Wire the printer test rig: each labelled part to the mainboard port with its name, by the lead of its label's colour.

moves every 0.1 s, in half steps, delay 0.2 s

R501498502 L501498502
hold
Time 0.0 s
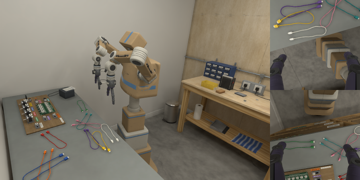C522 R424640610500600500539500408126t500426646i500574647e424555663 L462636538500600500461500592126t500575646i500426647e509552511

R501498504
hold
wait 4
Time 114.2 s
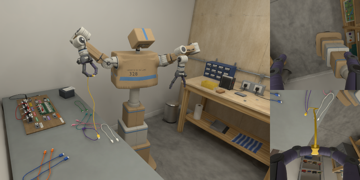C522 R435592523540588475553500585010t500486629i500513630e392544594 L598629599500600500408500462126t500575646i500426647e631554641

R501498502
hold
R501498502
Ri500475482
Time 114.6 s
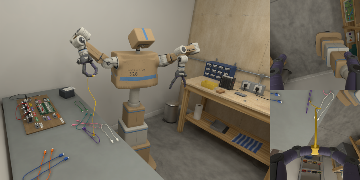C522 R435592523540588474553500585010t500486629i500513630e392545594 L598629599500600500408500462126t500575646i500426647e631554641

hold
hold
R501494502 L501494504
R501482502e504482501 L501484504e499486498
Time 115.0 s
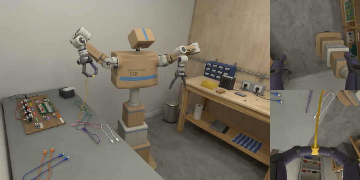C522 R435592522540588474553500585010t500486629i500513630e392545594 L598629599500600500408500462126t500575646i500426647e631554641

R501466504e505462503 L501466502e499468498
R501450504e507448504 L500452502e499456498
R501442504e511442505 L499444504e496452499
R501444504e510444502 L501446504e498452500
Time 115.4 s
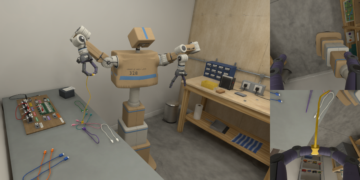C522 R435588522540588475553500585010t500486629i500513630e393538595 L598624599500600500408500462126t500575646i500426647e631548641

R501448504e506448501 L501450504e498454500
R501454502e504454499 L501456502e499458498
R500456502e502456500 L500458502e499460498
R499466504e498462500 L501468502e501464496
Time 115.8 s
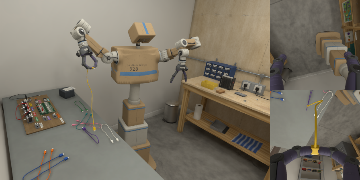C522 R435577522540588475553500585010t500486629i500513630e394527596 L598614599500600500408500462126t500575646i500426647e631538641

R501480504e496472499 L501480504e503476495
hold
hold
hold
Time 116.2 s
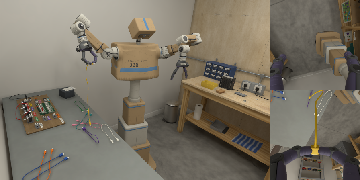C522 R435571522540588475553500585010t500486629i500513630e394521596 L598608599500600500408500462126t500575646i500426647e631533641

hold
hold
hold
hold
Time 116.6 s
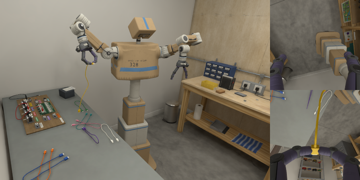C522 R435571522540588474553500585010t500486629i500513630e394521596 L598608599500600500408500462126t500575646i500426647e631533641

hold
hold
hold
hold
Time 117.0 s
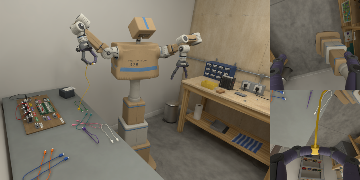C522 R435571522540588474553500585010t500486629i500513630e394521596 L598608599500600500408500462126t500575646i500426647e631533641

hold
hold
hold
hold
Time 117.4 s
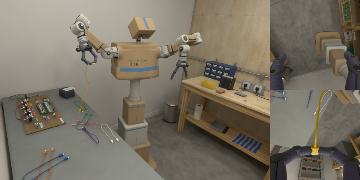C522 R435571522540588474553500585010t500486629i500513630e394521596 L598608599500600500408500462126t500575646i500426647e631533641

hold
hold
hold
hold
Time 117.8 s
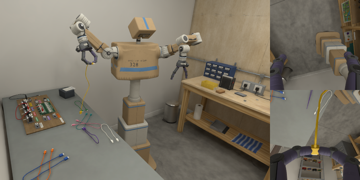C522 R435571522540588474553500585010t500486629i500513630e394521596 L598608599500600500408500462126t500575646i500426647e631533641

hold
hold
hold
hold
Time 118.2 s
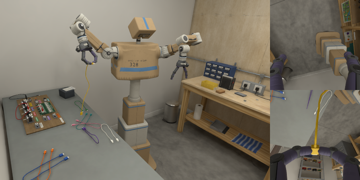C522 R435571522540588474553500585010t500486629i500513630e394521596 L598608599500600500408500462126t500575646i500426647e631533641

hold
hold
hold
Rt500514491
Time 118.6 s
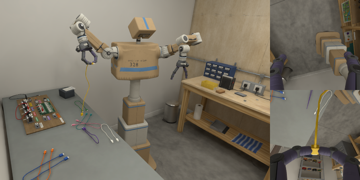C522 R435571522540588474553500585010t500486629i500513630e394521596 L598608599500600500408500462126t500575646i500426647e631533641

hold
hold
hold
hold
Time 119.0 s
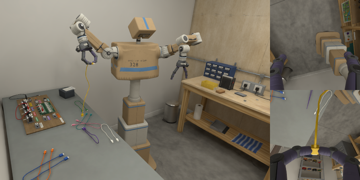C522 R435571522540588474553500585010t500486629i500513630e394521596 L598608599500600500408500462126t500575646i500426647e631533641

hold
B500500498
B499498491
B498496480
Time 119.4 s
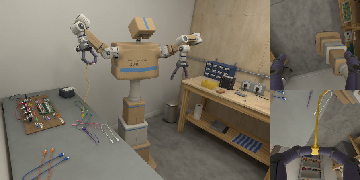C522 R435571522540588474553500585010t500486629i500513630e394521596 L598608599500600500408500462126t500575646i500426647e631533641

B496493467
B494490454
B493488445
B492487436
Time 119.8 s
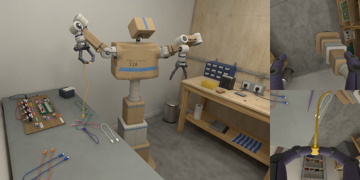C522 R425571528538588472559500581010t500486629i500513630e386521607 L593609593500600500405500468126t500575646i500426647e627533630

B491486429
B491485424
B490484422
B490484421
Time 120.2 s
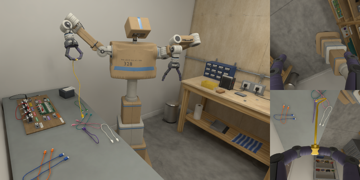C522 R396571548532588465574500568010t500486629i500513630e374521634 L574608579500600500401500487126t500575646i500426647e614533608

B490484420
B491485424
B491486430
B492487437
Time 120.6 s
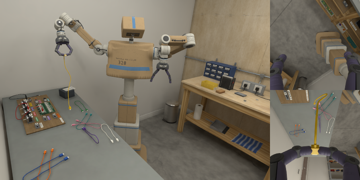C522 R369571577523588458587500549010t500486629i500513630e367521666 L549608567500600500401500510126t500575646i500426647e595533586

B493489446
B495491456
B496493467
B498496481
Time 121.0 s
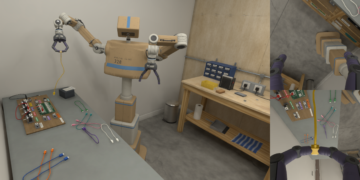C522 R353571604516588455594500533010t500486629i500513630e367521689 L529608562500600500404500527126t500575646i500426647e579533574

hold
hold
hold
hold
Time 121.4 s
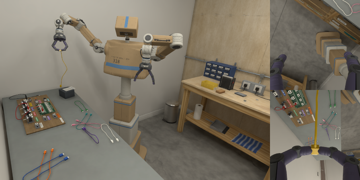C522 R350571611513588454596500528010t500486629i500513630e367521694 L523608562500600500405500532126t500575646i500426647e575533571

hold
hold
L501498502
hold
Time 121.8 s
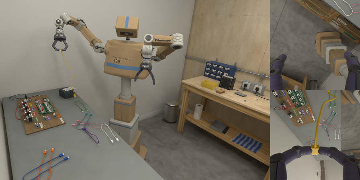C522 R350571611513588454596500528010t500486629i500513630e367521694 L523608562500600500405500532126t500575646i500426647e575533571

hold
hold
Re509490498
Re520480501
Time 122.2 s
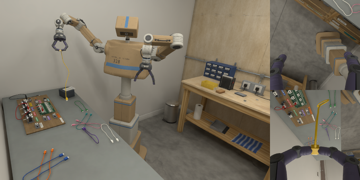C522 R350571611513588454596500529010t500486629i500513630e367521694 L523608562500600500405500532126t500575646i500426647e575533571

Re527476500
R504498501e523480499
R507506498499502496500e504496499
R510520494497506487500e482516500
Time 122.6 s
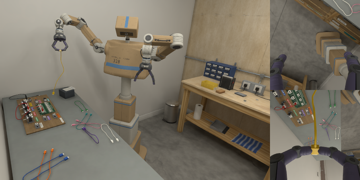C522 R350572611514588455596500529010t500486629i500513630e372517694 L523608562500600500405500532126t500575646i500426647e575533571

R516544483496512476500
R525566475497518464500
R531582466499524454500
R537588460503528447500
